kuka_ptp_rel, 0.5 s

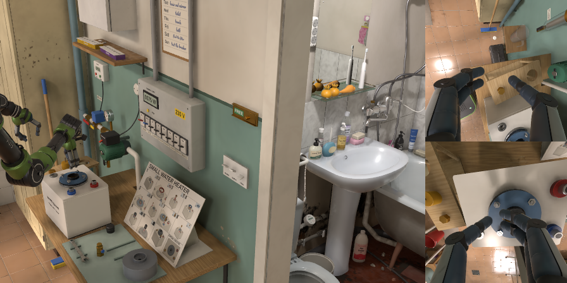R joints -30 24 80 31 -73 128, 572 128 267, 8 5 -100, -18 -98 -6, 12, tips 0 -15 146, 12 14 147, -12 14 147. L joints 33 6 111 37 -75 121, 550 439 322, 31 14 -94, 87 -44 22, 42, tips 0 30 146, 12 -28 146, -12 -29 147. Torso joints 841. Base. Camera -408 -1610 1207, 68 62 -40, 67 -74 1

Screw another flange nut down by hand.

R: PTP_REL {A1 -1.19, A2 4.77, A3 -7.10, A4 6.35, A5 -23.95, A6 -30.35}
L: GRIP(42.0)
